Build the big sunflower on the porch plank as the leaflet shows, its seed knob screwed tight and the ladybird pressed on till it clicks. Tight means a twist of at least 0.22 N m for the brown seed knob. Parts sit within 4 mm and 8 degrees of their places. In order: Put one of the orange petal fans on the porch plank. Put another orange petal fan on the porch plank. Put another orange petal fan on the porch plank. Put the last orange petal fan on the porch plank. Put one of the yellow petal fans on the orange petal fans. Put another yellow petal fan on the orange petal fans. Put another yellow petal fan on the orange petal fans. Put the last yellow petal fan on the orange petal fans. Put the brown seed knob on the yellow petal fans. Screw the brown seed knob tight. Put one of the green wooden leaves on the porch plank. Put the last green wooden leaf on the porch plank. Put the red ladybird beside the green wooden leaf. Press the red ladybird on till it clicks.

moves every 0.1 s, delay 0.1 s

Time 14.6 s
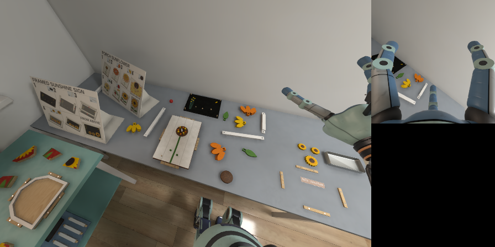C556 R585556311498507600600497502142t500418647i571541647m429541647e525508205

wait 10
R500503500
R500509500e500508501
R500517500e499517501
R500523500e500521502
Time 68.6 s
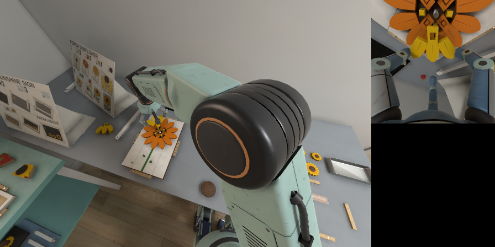C556 R457626345491597523400490501087t500444647i547528646m463521646e516533268

R500508500
hold
hold
hold
hold
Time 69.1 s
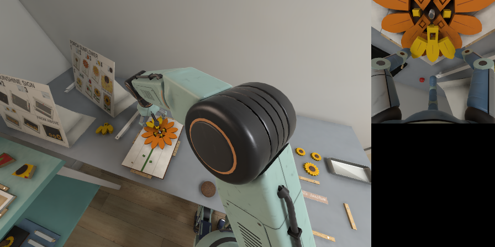C556 R456629346490597523401490501087t500444647i547528646m463521646e515535270

R502500501500501500500
R503501501499501500500
R502503501499501500500
R501504500
R500505500
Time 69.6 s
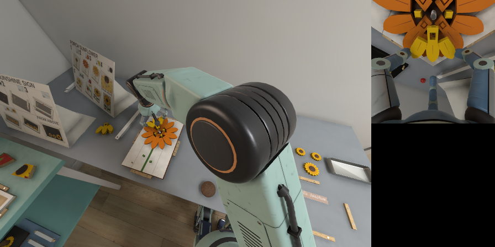C556 R457630346491597522401490502087t500444647i547528646m463521646e515536270

R500506500
R500506500
R500506500
R500504500
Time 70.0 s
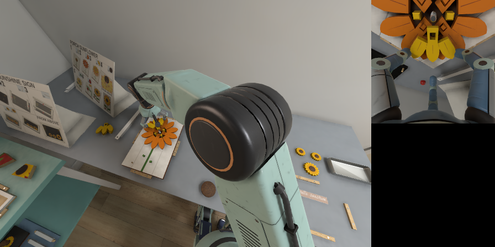C556 R457632346491597522401490502087t500444647i547528646m463521646e514536271

R500502500
R500501500
hold
hold
hold
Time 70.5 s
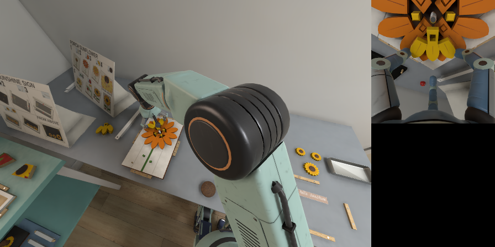C556 R457633346491597522401490502087t500444647i547528646m463521646e514537271

R499501500
hold
hold
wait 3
R500502500
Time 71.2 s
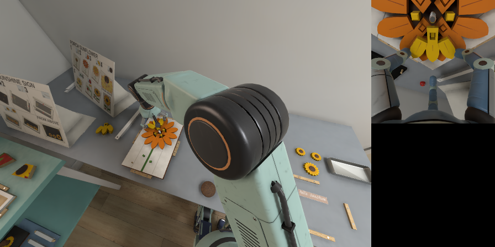C556 R457633346491597522401490502087t500443647i547528646m463521646e514537271

R500504500t500505500i496494500
Rt500502500i499498500
Rt500499500i501500500m499501500
Rt500497500i504501500m497502500
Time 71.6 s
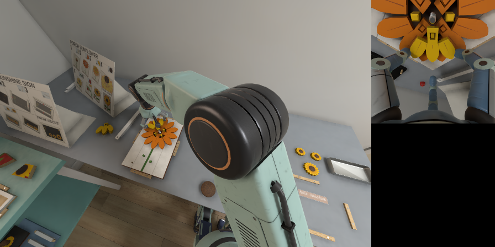C556 R457633346490597522401490502087t500443647i546528646m463521646e514537271

Rt500495500i506502501m495503500
Ri507503501m488507501
Ri508503501m489506501
Rt500503500i509504501
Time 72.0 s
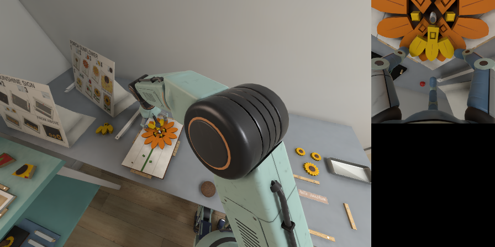C556 R457633346490597522401489502095t500438647i547528646m457525646e514537271

Rt500504500i510504501
Ri511505500
Ri511504500m499501500
Ri511504499
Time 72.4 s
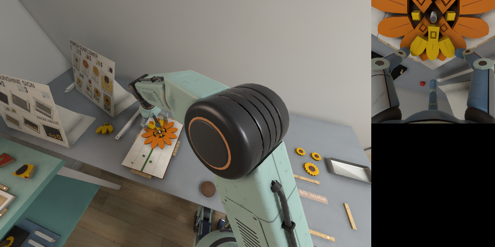C556 R457633346490597522401489502100t500441647i549529647m450529647e514537271

R499502500i511504499
R500498500i511504499
R500491499t500496500i513505498m496502499
R504480500502499500500i505502499
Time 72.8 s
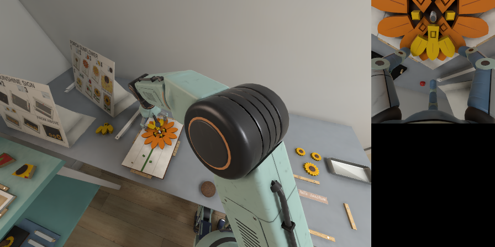C556 R457633346490597521401490502106t500441646i557533647m450529647e514537271

R511473500504498501500i496498500m497502500
R527475500508495502500i492497501
R542481500513491503500
R553487500515489502500
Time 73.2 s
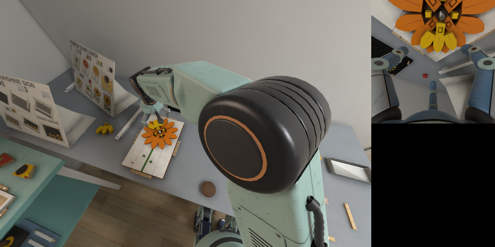C556 R462623346488595527401488498112t500437647i558533646m446531647e521530266

R557492500515488500500
R558495501512489497500
R558496501509489494500
R557496502506490491500
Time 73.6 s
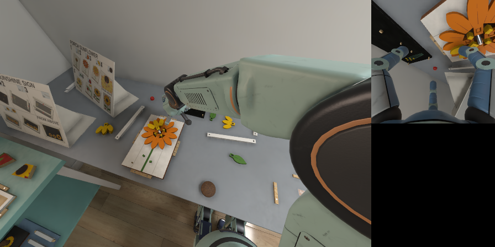C556 R486619346481588544403490478110t500437647i555532646m446532647e537518255

R558497502503490489500
R558499503500489489500
R559500503497489490500
R559503503492488493500
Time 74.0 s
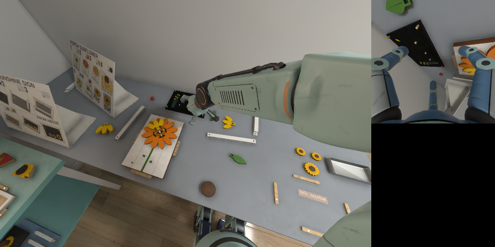C556 R511618347485588546408504462110t500437647i555532646m446532647e545515250

R558505504488487496500
R555509504484485499500
R552513504482485502500
R542520504485488503500
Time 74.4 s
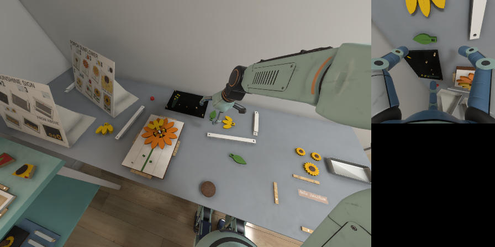C556 R536620348482595527417501444110t500437647i555532647m446532647e551518255

R529524503490492503500
R515522501495496501500
R505516500
R500508500
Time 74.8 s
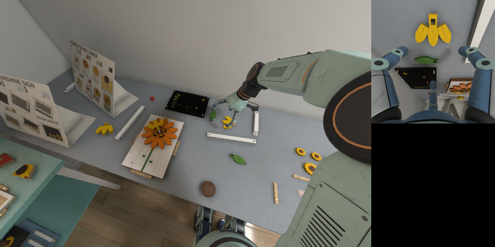C556 R549629348475596509426487434110t500437647i555532647m446532647e557526266

hold
R500500500500500500500
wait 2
R500504500
R501509500
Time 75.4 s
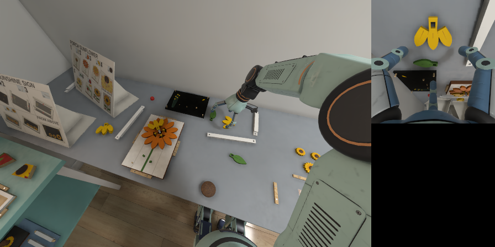C556 R549631348476597509426487434110t500437647i555532647m446532647e557527267

R501513500
R501515500499500500500
R501514500
R501512500
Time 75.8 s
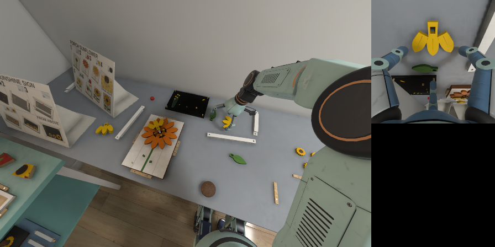C556 R550637348476597508426487434110t500437647i555532647m446532647e557529269

R500509500
R500506500
hold
Ri499499500
hold
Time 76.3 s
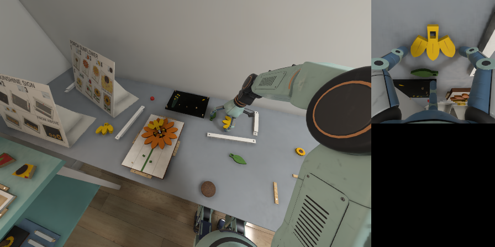C556 R550640348476597508426486434110t500437647i555532646m446532647e557530271

R499502500t500504500i494496501m505497500
Rt500511500i489493501m510494500
Rt500511500i488493501m510494500
Rt500508500i489493500m510494500
Rt500495500i499498500m501499500
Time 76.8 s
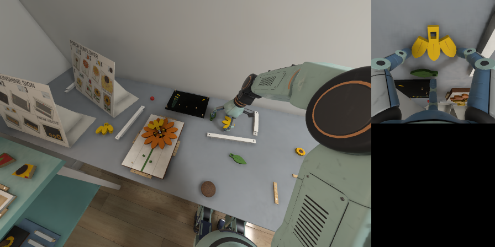C556 R550640348476597507426486434095t500445647i549530646m454527647e557530271

Rt500499501i495494501m503498500
hold
Rt500507500i492493500m506496499
Ri493493500m506497499
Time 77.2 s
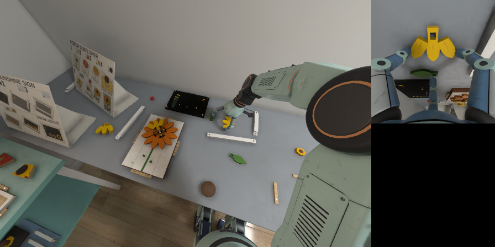C556 R550640348476597508426487434092t500443647i548529647m458524647e557530271

Rt500508499
Rt500506500i493492500m503499500
R500500500
R500495500
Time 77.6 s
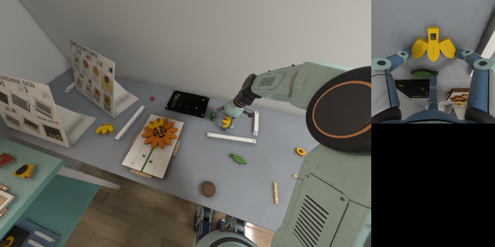C556 R550640348476597507426487434085t500445647i547529646m464521646e557530271

R499487500
R498474500501502500500i494491500
R494464499503506499500
R484462496506516499500
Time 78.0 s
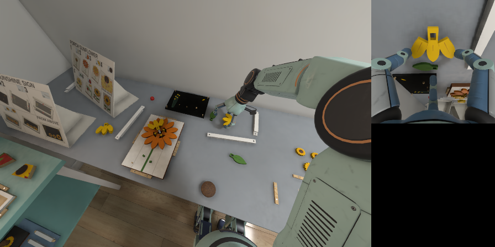C556 R549632348476597510424488436085t500444647i546529647m465521646e557528268

R474466493509526499500
R469477492511532500500
R467488493511533503500
R467494493509532506500
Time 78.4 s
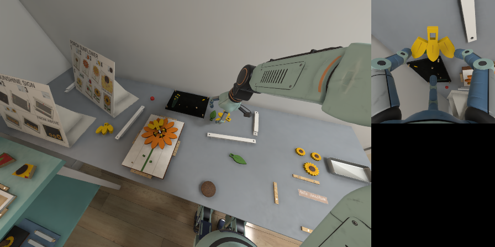C556 R537620346487593533403495475085t500444647i547528647m465521646e551515251

R468497493507530509500
R469498494504529512500
R469498495501529515500
R465499494498532518500
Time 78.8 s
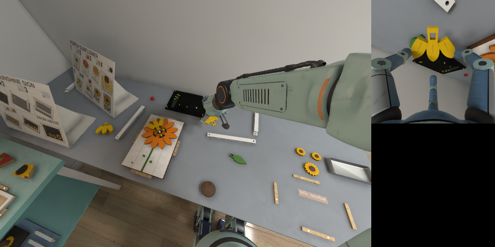C556 R525618344490589544402483512085t500444647i547528647m465521646e549513246

R462500493496534520500
R462501493493535519500
R462502494491535516500
R460503494488537511500
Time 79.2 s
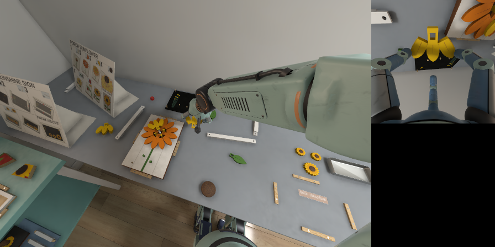C556 R509618341490589544428463559085t500444647i547528647m465521646e545513247

R460505494485538506500
R459507495484540499500
R461509495485539494500
R467513496488533491500
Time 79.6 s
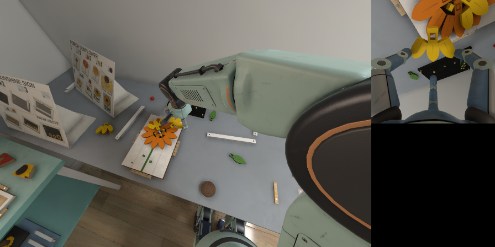C556 R492621338507596526475477594085t500444647i547528647m465521646e534519256

R477516497491524492500
R487517498495514495500
R496514499
R500508500
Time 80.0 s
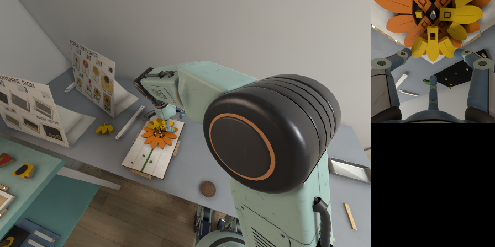C556 R484627337523597511503488599085t500444647i547528647m465521646e520531267

hold
R500500500
hold
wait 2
R501501500500501500500
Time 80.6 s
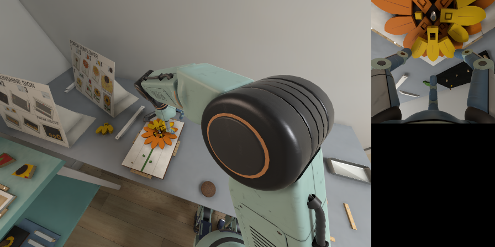C556 R484628337522597511503488599085t500444647i547528647m465521646e520531268

R501501501500501501500
R500502501
R500504500
R500505500
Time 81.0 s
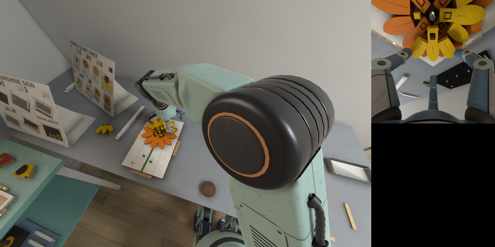C556 R484629337522597511504488599085t500444647i547528647m465521646e520531268

R500505500
R500505500
R500505500
R500504500
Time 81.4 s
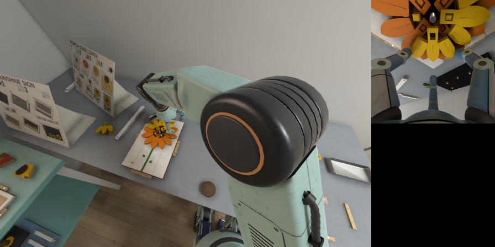C556 R484631337522597511504488599085t500444647i547528647m465521646e519532269

hold
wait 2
R501500501
hold
hold
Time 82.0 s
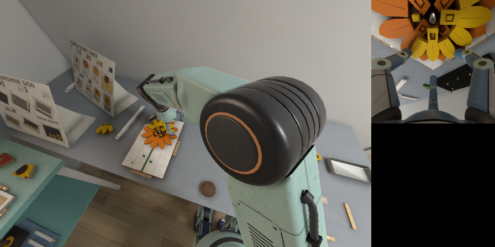C556 R484632337522597511504488599085t500444647i547528647m465521646e519533269

hold
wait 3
R500502500
R500504500t500505500i495493500
Rt500502500i499498500
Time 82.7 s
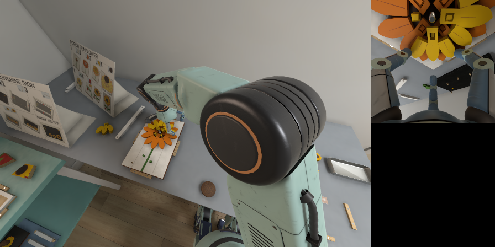C556 R484632337522597511504488599085t500444647i547528647m465521646e519533269

Rt500499500i501501500m499501500
Rt500497500i503501500m497502500
Rt500495500i504502500m495503500
Rt500493500i506502500m486508501
